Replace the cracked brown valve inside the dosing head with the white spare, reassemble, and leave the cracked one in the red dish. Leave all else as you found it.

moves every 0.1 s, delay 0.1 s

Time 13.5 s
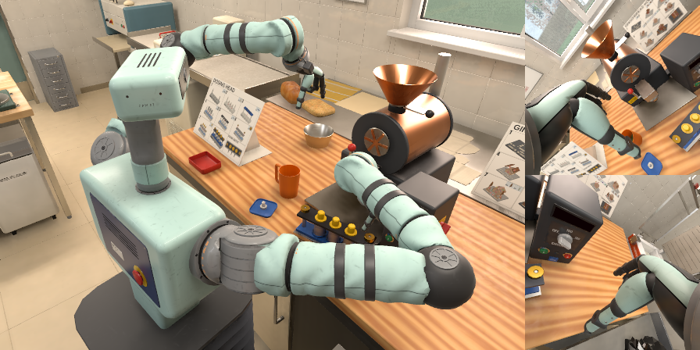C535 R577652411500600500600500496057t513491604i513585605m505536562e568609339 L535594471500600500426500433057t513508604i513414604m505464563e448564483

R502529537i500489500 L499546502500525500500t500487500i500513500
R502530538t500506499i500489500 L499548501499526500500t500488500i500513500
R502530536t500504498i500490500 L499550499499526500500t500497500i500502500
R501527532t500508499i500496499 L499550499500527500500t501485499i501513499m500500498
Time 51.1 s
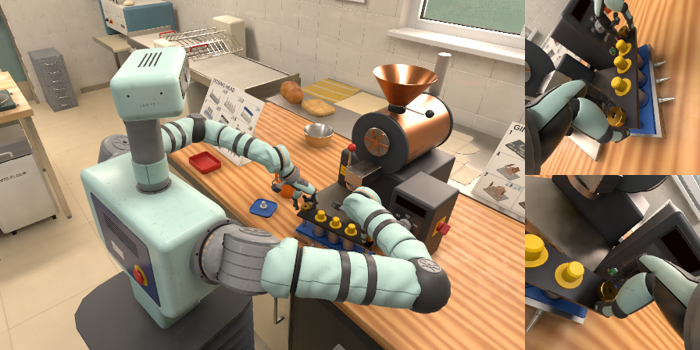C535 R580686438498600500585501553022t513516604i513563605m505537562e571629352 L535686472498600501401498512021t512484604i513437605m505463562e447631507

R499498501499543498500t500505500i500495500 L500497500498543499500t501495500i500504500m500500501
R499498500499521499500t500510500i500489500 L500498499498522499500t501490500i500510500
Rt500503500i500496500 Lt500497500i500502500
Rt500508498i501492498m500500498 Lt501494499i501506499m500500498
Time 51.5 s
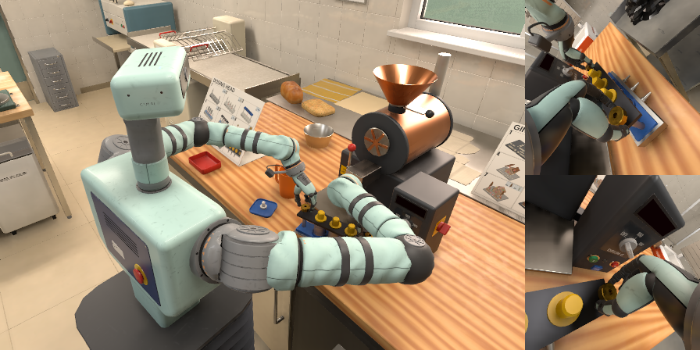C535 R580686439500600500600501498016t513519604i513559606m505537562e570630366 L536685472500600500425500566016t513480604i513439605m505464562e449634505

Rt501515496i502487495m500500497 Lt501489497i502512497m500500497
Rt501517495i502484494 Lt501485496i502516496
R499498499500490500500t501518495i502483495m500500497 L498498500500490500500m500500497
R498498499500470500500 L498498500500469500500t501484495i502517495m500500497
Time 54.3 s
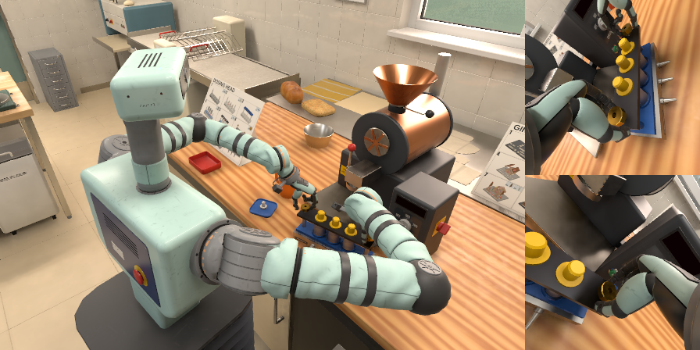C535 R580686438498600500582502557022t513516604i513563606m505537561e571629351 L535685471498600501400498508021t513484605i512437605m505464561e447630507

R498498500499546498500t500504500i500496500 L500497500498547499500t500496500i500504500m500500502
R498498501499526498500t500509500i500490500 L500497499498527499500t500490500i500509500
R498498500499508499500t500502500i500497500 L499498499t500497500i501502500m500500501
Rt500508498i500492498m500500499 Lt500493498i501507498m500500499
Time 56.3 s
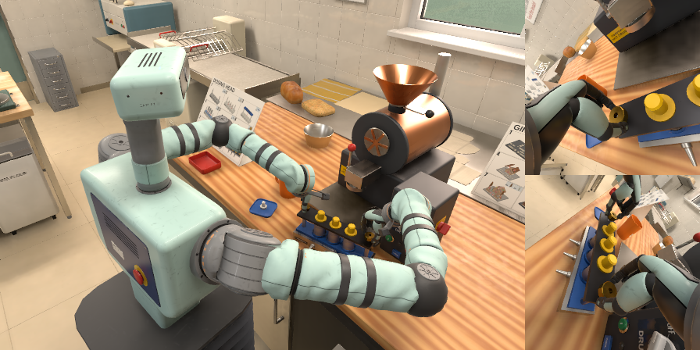C535 R580685438500600500447501585013t514522604i513558605m505538552e570632352 L536685472500600499486499401013t514478604i513442605m505463553e471624488

Rt500499500i500501500 Lt500501500i499498500
R498498500500506499500t500498500i501502500 L498498500500506500500t500501500i499498500
R499498500500527499500t500498500 L498498500500527500500t501502500i500498500
R499498500500547500500t500497500i500503500 L498499500500547500500i500498500
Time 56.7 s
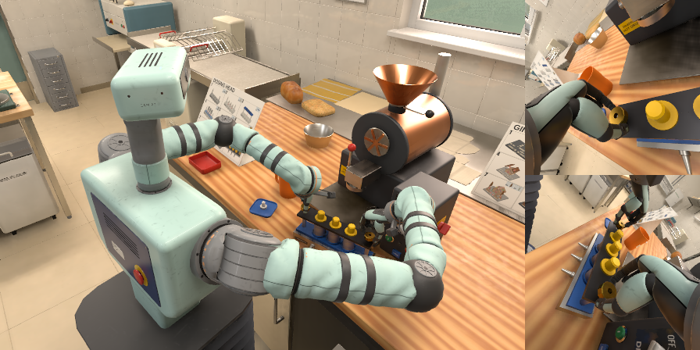C535 R580685438500600500443500582016t514520604i513561606m505537554e570633353 L536685472500600500491500400016t514480604i512439605m505464554e472624487

R497498500500552500500 L497499500500552500500t500501500i500499500e466515531
R496498500500551499500t500497500m500500502 L497498500500551500500t499502500m500500503
R497498500500550499500t499498500i499500500m500500505 L498498500500551499500t499503500m500500505
R499498500501550500500m500500505 L499499501499551499500i501500500m500500505
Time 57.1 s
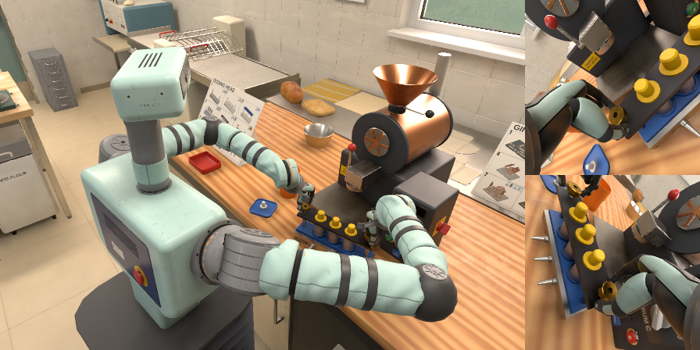C535 R580686438500600498514502599020t514517604i514563606m505537554e570625345 L535685472499600500427499432018t514482604i512438605m505464554e459629500

R500497501502539499500t499506500i500494500m500500507 L500499501499539499500t499496500i501505500m500499506
R499497501501518498500t499510500i500489500 L500498500499518499500t499491500i501510500
R499498499500504499500t500505499i500495499m500500503 Lt500497500i501502500
Rt501509498i501491498m500500499 Lt500494499i501506499m500500499
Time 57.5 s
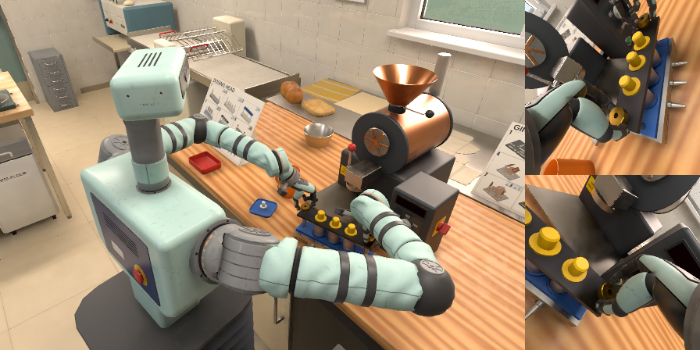C535 R580685439500600500562500578015t513520605i513559606m505536561e570626347 L536685472500600500402500480015t513480604i513440605m505464561e450631505

R499499499t501514496i502486496m500500497 Lt501488497i502512497m500500497
Rt500515496i502486496 Lt502485496i502516496
R499498500500488500500t500516496i502484495m500500497 L498498500500488500500t502484496i502518495m500500497
R499499499500468500500t500516496m500500497 L498499500500468500500m500500497
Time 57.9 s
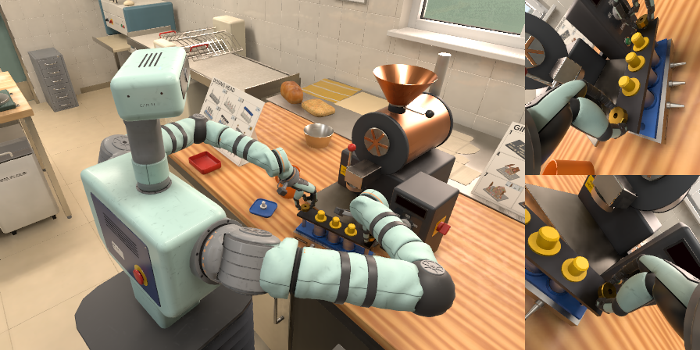C535 R580685438500600500562500578013t514521604i513558605m505536560e570626347 L536685472500600500402500480013t512478604i513441605m505463559e449631505

R499499498500455500500t501518495i502483495 L499499499500455500500
R500498499500452500500m500500497 L499498499501452500500m500500497
R500498500500452500500t501517495 L498498499501451500500e535488474
R500499500500449501500m500500497 L499499499501448500500t506484496m500500498
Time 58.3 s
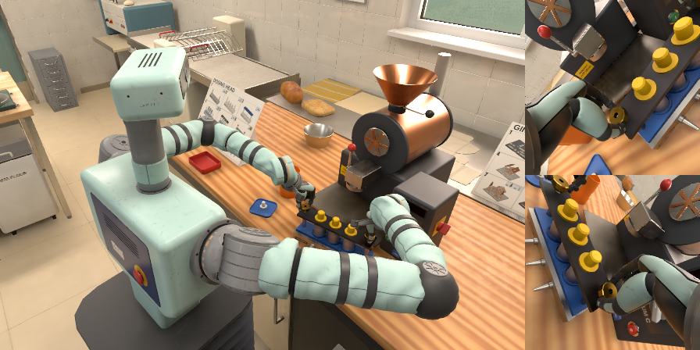C535 R579685438500600499508501600013t513522604i513558605m505536557e570624345 L536685472500600499430499428012t510477604i513442605m505463556e459630499

R500499500501446501500 L500498499501446501500
R499498500502462501500 L501497498501463501500t510485496m500499498
R499498500501485501500 L501497498501485500500
Rm500501499 Lt513485495
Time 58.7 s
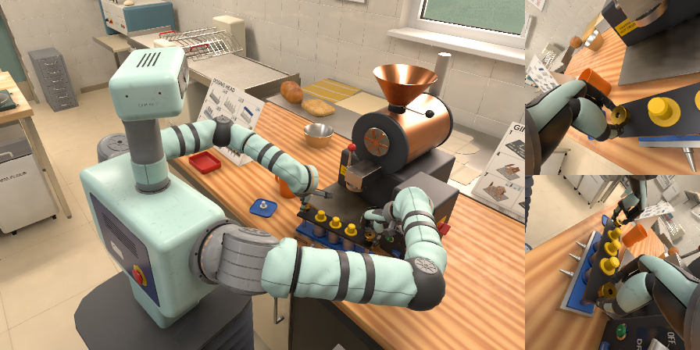C535 R580685438500600500442500582013t513522604i513558605m506536554e570631353 L535685472500600499492499400010t506476603i513444605m505463554e472624487

hold
hold
R500499500 Lt513486496
hold
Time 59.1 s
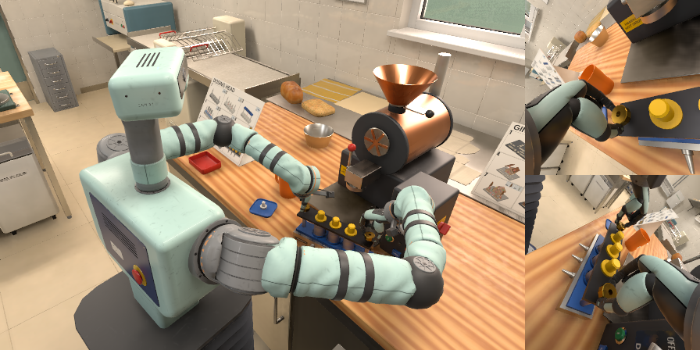C535 R579685438500600500440500580013t513521604i513557605m505537553e570631354 L535685472500600500495500400009t507475603i513444605m505462553e472623486

R500498500
R500496500 L503495499
R500494500 L503493499
R500494500 L502491499t514485496i502514496
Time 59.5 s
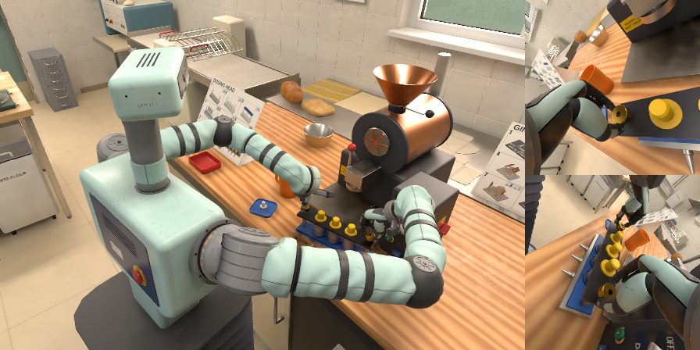C535 R579684438500600500440500580013t513521604i513557605m505537553e570631354 L535685472500600500495500400010t508476603i513444605m505462553e472623486

R500493500 L502490499
R499499499 L500500499500500500500
hold
R500501500 L501500500t506485495
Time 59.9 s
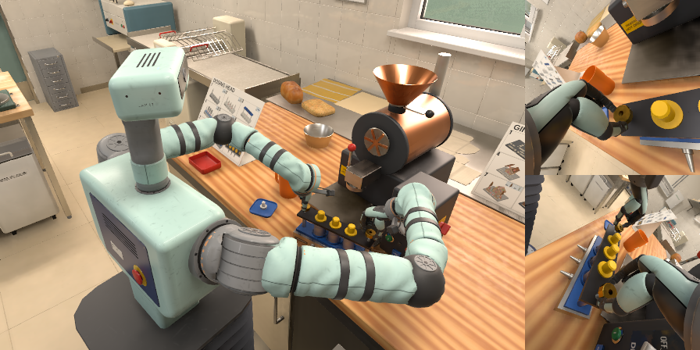C535 R579683438500600500440500580013t513521604i513557605m505537553e570630354 L534684472500600499495499400011t514476604i512444605m505462553e472622487

hold
hold
hold
L502500501t503488497i501512497
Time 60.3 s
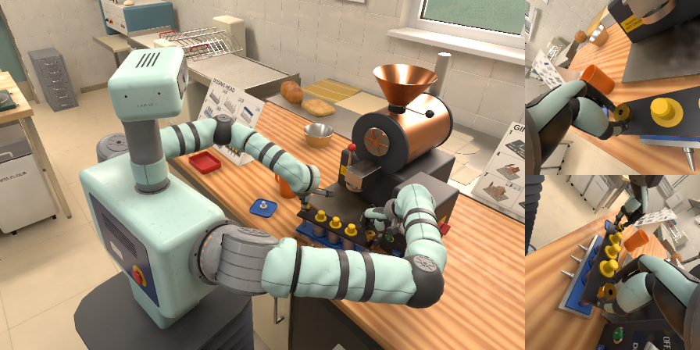C535 R579684438500600500440500580013t513521604i513557605m505537553e570631354 L534684472499600499495499400010t515476604i512444605m505462553e472622487

L502501501t501496499i500504499
L502502500t500501500i500499500
L501502500t501501500i500499500
Lt502501500i500499500
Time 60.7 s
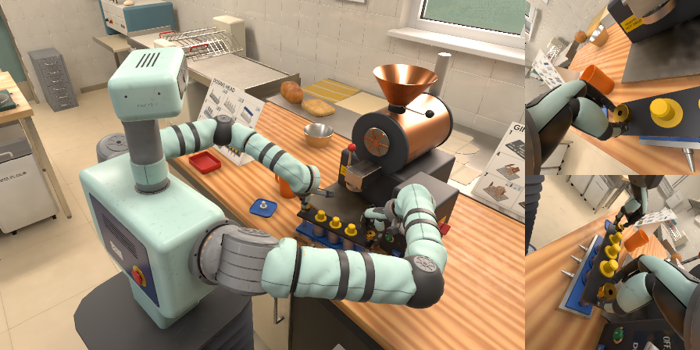C535 R579684438500600500440500580013t513521604i513557605m505537553e570631354 L534685472499600499495499400013t513478604i512442605m505462553e472623487

L500500500t502501500i500498500
Lt501504500i500496500m500500501
Lt500505500i501495500m500501505
Lt499505500i501497500m500500505
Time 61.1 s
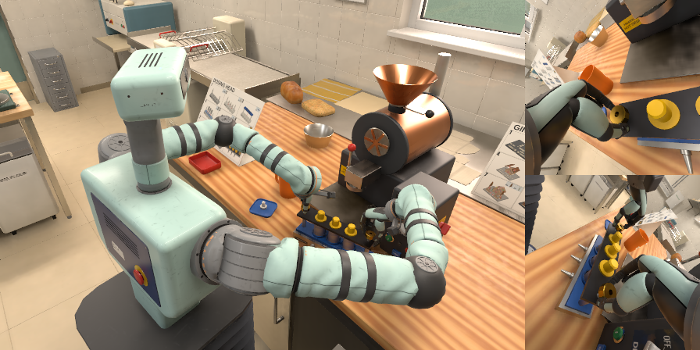C535 R580684438500600500440500580013t513522604i514558605m505537553e570631354 L535685472499600499495499400017t515481604i512439605m505462553e472623486

Lt499502500m500500505
L499498500t499501500m500500505
L501497500t499500500
L501497500t499494500i500505500m500501503
